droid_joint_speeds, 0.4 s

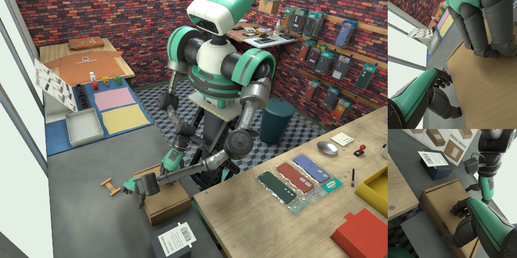R joints 28 -1 -63 94 -4 -88 54, 378 133 85, -8 -1 -100, 98 17 -8, 58, tips 15 10 124, 20 83 126, 4 83 125, -13 84 122, -27 86 109. L joints 56 27 -66 58 99 -59 -94, 556 91 59, 25 -7 -96, 21 98 -2, 66, tips 15 -6 125, 21 -87 125, 4 -87 126, -13 -88 122, -27 -90 109. Torso joints 354. Base. Camera 762 634 869, -54 -56 -63, -73 69 2

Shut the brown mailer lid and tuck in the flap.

[-0.01, 0.12, 0.08, 0.28, 0.04, -0.03, -0.05, 0.58, 0.000, 0.027, 0.000, 0.000, -0.029, -0.001, 0.000, -0.028, -0.001, 0.000, -0.027, 0.000, 0.000, -0.027, 0.000, 0.08, 0.10, 0.03, 0.21, -0.03, -0.07, 0.20, 0.33, 0.002, -0.004, 0.000, 0.001, 0.004, 0.000, 0.000, 0.004, 0.000, 0.000, 0.004, 0.000, 0.000, 0.003, 0.000, 0.000, 0.000, 0.000, 0.000]
